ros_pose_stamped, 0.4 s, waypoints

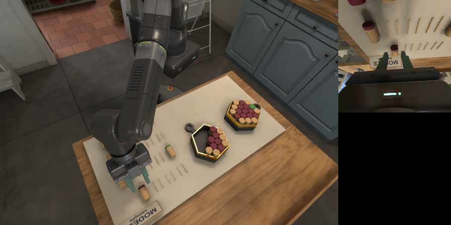R 439 -642 61, 44 -15 -88, 31 95 0, 36. Base. Camera 565 -695 632, -32 45 -83, 77 63 4
pose: {position: {x: 0.4393, y: -0.6418, z: 0.0607}, orientation: {x: 0.154, y: 0.958, z: -0.039, w: 0.237}}
gripper: {position: 0.0363}
base: {forward: 0.0000, left: 0.0000, turn_left: 0.000}

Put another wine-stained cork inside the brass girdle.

pose: {position: {x: 0.4359, y: -0.6412, z: 0.0311}, orientation: {x: 0.157, y: 0.941, z: -0.048, w: 0.297}}
